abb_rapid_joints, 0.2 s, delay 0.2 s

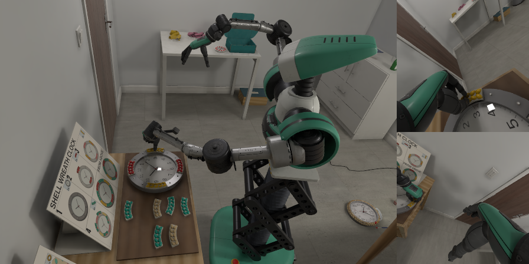R joints 3 115 22 117 101 -66 37, 440 -309 410, 0 0 -100, 100 0 0, 96, tips 15 -12 123, 21 106 124, 4 106 125, -13 107 122, -28 104 102. L joints 73 6 -81 44 99 -51 -48, 586 -66 61, 0 -3 -100, -28 96 -3, 0, tips 15 -34 124, 17 -54 124, 6 -44 71, -10 -40 63, -21 -39 57. Torso joints 315. Base. Camera 369 909 955, 1 -79 -62, -99 -9 10
T_ROB_R: MoveAbsJ [3.4,114.8,22.2,116.6,101.1,-66.4,36.6], vmax, fine, tool0;
T_ROB_R: g_MoveTo 96.0;
T_ROB_R: Set_thumb [14.9,-12.0,123.1];
T_ROB_R: Set_index [21.1,105.6,124.2];
T_ROB_R: Set_middle [3.9,106.3,125.3];
T_ROB_R: Set_ring [-12.6,106.7,121.6];
T_ROB_R: Set_little [-28.2,104.4,102.2];
T_ROB_L: MoveAbsJ [72.9,5.7,-81.3,43.9,99.4,-50.8,-47.7], vmax, fine, tool0;
T_ROB_L: g_MoveTo 0.0;
T_ROB_L: Set_thumb [15.1,-34.3,124.0];
T_ROB_L: Set_index [16.6,-53.6,123.8];
T_ROB_L: Set_middle [6.0,-43.8,71.0];
T_ROB_L: Set_ring [-10.1,-39.9,62.7];
T_ROB_L: Set_little [-21.4,-39.2,56.7];
Set_torso [315.1];
Set_base [0.0,0.0,0.0];

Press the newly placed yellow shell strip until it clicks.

T_ROB_R: MoveAbsJ [2.4,115.3,22.5,115.8,101.4,-65.9,36.3], vmax, fine, tool0;
T_ROB_L: MoveAbsJ [71.4,3.0,-80.7,38.4,99.9,-51.0,-51.3], vmax, fine, tool0;
T_ROB_L: Set_thumb [15.1,-39.9,122.4];
T_ROB_L: Set_index [16.4,-51.7,123.3];
T_ROB_L: Set_middle [6.1,-43.9,66.1];
T_ROB_L: Set_ring [-10.0,-40.9,58.9];
T_ROB_L: Set_little [-21.0,-40.5,53.3];
Set_base [-0.1,0.1,0.0];
